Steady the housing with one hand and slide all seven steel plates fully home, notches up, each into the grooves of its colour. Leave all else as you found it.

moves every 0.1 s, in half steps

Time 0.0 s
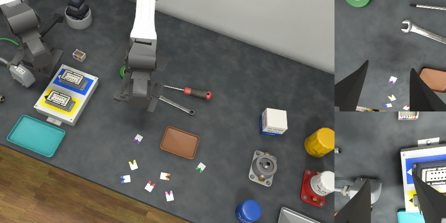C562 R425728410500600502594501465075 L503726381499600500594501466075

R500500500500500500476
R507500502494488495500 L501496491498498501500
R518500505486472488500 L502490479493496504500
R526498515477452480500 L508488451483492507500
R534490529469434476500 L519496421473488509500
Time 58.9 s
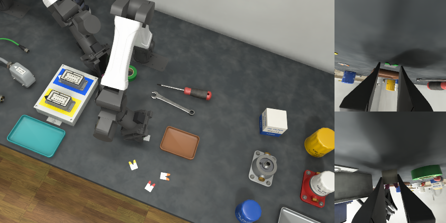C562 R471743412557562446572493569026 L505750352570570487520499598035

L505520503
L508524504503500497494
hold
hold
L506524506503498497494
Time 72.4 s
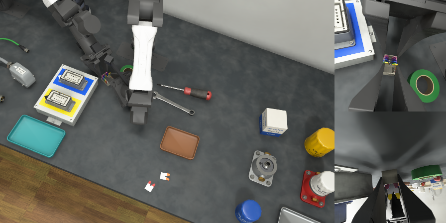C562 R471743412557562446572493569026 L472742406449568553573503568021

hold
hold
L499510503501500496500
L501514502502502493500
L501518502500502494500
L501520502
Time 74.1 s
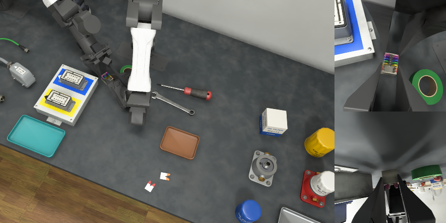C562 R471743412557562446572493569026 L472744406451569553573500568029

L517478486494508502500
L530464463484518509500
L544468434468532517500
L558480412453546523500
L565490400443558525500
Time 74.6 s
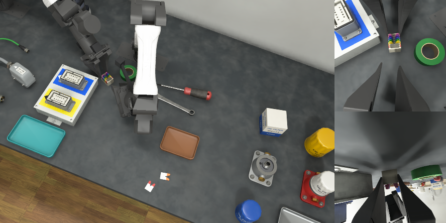C562 R471743412557562446572493569026 L481739392454576545586526544029

L568496392438566524506
L570498385436574523500
L572500383438576518500
L574500378442576514500
L576504377444578509500
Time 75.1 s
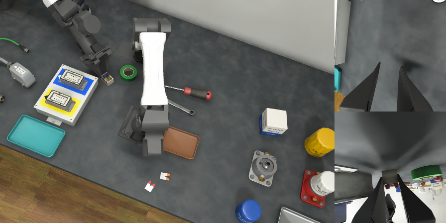C562 R471743412557562446572493569026 L497738361462589524582544465035

L581508378445582505500
L580508382448584502500
L580510382451586499500
L577512387456586495500
L575514392461588489500
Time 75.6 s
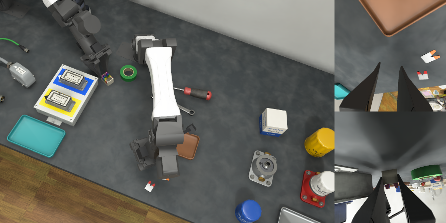C562 R471743412557562446572493569026 L516739331473596504531513406035

L567516407467582488500
L552520425475572489500
L532530450485556492500
L512540477496538495500
L497536499503520497500
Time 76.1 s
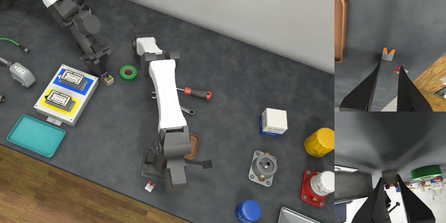C562 R471743412557562446572493569026 L523744317480598499482495402035

L498524507503508497500
L495514506501504497500
hold
hold
hold
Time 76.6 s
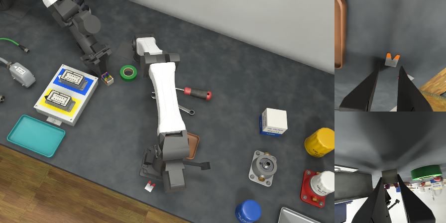C562 R471743412557562446572493569026 L523748319480598502481498402035

L496502495499502496500
L493516498503500497500
L493524498
L497532499504500499500
L499536503
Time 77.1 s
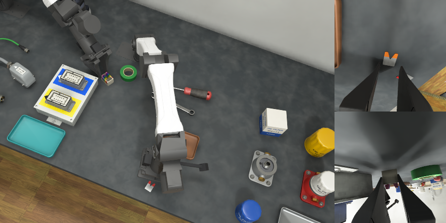C562 R471743412557562446572493569026 L522749318481598502481498402035

L497540505
L497536505
L499530504
L499532504506500498494
L497532505
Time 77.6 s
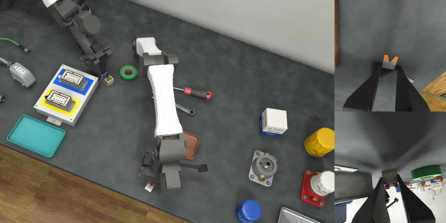C562 R471743412557562446572493569026 L521751318481598502481498402029

L498530507506500498494
hold
L499532509506498500494
hold
hold
hold
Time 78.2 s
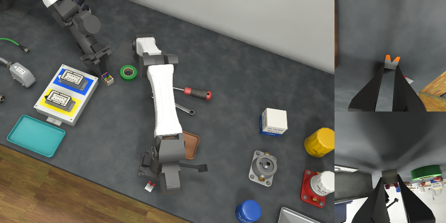C562 R471743412557562446572493569026 L521751318481598501481498402021

L497512505506496498494
L497490503502490499500
L492462509496476499500
L485440518489464499500
L478446530488462502500
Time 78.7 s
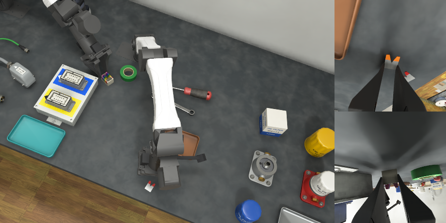C562 R471743412557562446572493569026 L520746322481598498499498400021

L477470533490466503500
L481500527494476502500
L486518517498488501500
L492524509501496502500
L495520506501498502500
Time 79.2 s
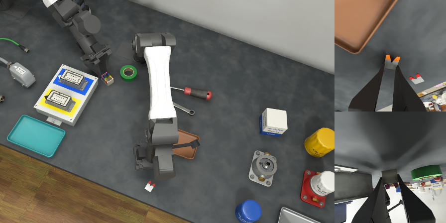C562 R471743412557562446572493569026 L517749327481598495513497401021

L494520502501498502500
L492524502
L494522502503500501500
L496522501
hold
L494520502
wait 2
L494520502503500501514
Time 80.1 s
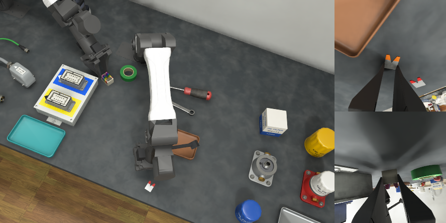C562 R471743412557562446572493569026 L517751327481598495513497401021

hold
hold
hold
L492504513506502506500
L486474515505506515500
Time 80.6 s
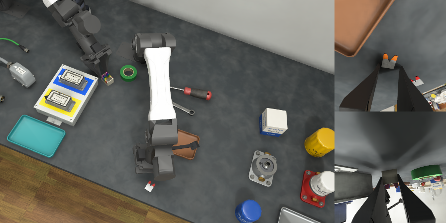C562 R471743412557562446572493569026 L517750327480598494513497401035

L487458511501510531500
L510458497493508551500
L532470488487502563500
L543486489485496564500
L530506497488494554500
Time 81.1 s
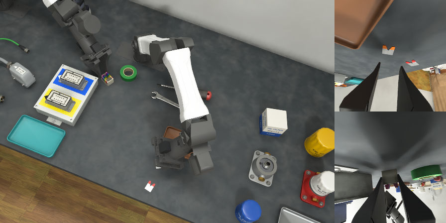C562 R471743412557562446572493569026 L522743326440579488511493401035

L511526507497494537500
L497534511503494522500
L487530512
L488522510504498507500
hold
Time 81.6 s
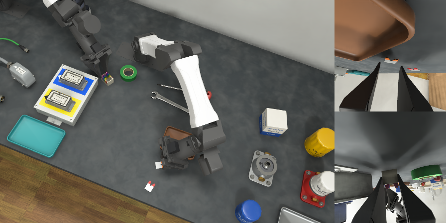C562 R471743412557562446572493569026 L521748328431571487515496401035

L496504499501500502500
hold
L497504499
L497506499503500501500
L497510499506502500500
L500516500508502499500
L500524500
L499526503
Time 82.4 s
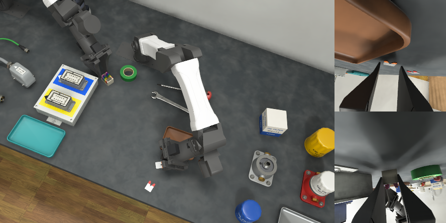C562 R471743412557562446572493569026 L521750328431571489515498401035

L499526503
L497526503
L495528504
L495530506504500501494
hold
L494530508506502500494
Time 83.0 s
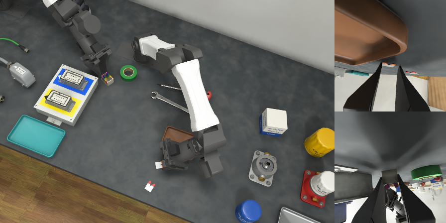C562 R471743412557562446572493569026 L522750328430571487515497401029

hold
L495530512508502498494
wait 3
L497530509508502498494
hold
hold
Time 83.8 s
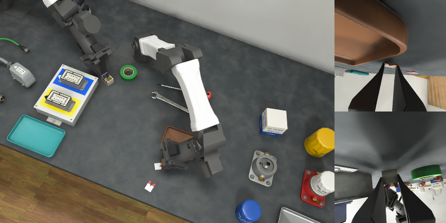C562 R471743412557562446572493569026 L521750327430570487515497401021

L499530509507502496514
hold
hold
hold
L497522499505504496500
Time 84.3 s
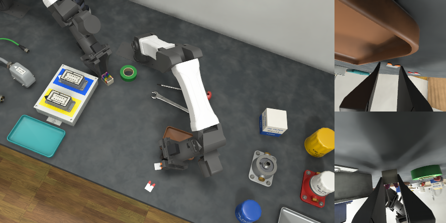C562 R471743412557562446572493569026 L521750329430570488516499401035

L496508495508504498500
L495506491506504500500
L497516497504504499500
L501522502
L501526502
L499530503
L497532503
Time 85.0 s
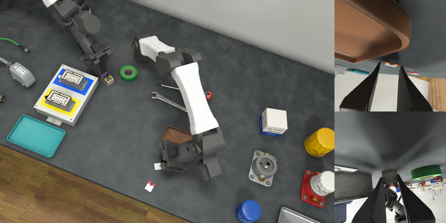C562 R471743412557562446572493569026 L520750327429570490514501401035

L497534505504502499494
hold
L496534508506502498494
hold
L497534511510504497494
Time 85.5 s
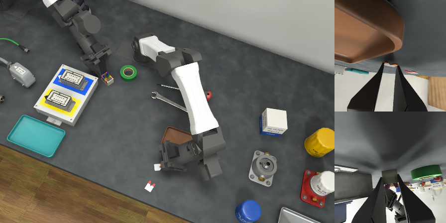C562 R471743412557562446572493569026 L520750327429569489515499401021

hold
hold
hold
L503534510507502496494
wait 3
L508494499504498492500
L510456491501492491500
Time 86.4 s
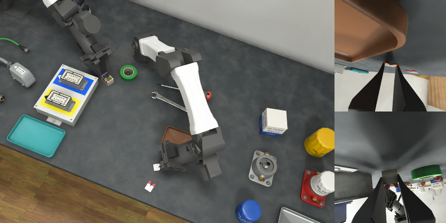C562 R471743412557562446572493569026 L520749326428569488516500401021

L496436501514480491500
L476430522531466492500
L451432551550454492500
L437440579565446494500
L430456598574444495500
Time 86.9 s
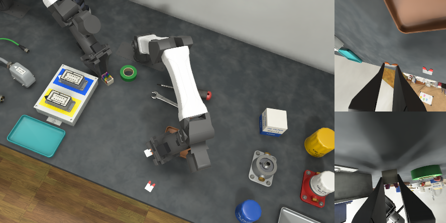C562 R471743412557562446572493569026 L510736337434575494549536421021

L429468607578442494500
L428476609579444490500
L429478607579444485500
L431480606578446481500
L437484604575448478500
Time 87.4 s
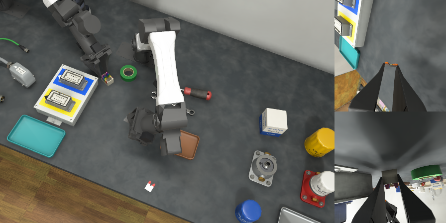C562 R471743412557562446572493569026 L492732364439577517577563491021

L442490607573448473500
L445496610574448468500
L447504611573450464500
L452510608568456464500
L461518603560464464500
